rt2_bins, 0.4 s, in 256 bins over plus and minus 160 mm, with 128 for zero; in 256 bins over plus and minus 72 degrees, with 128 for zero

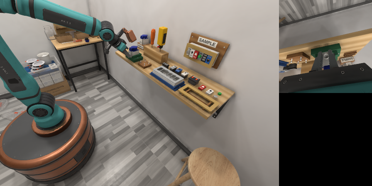R 685 23 893, 59 16 -79, -26 96 0, 19. Base. Camera 421 -776 1290, 31 67 -67, 92 -39 4

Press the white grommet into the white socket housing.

0 133 129 127 128 128 128 254 128 128 128
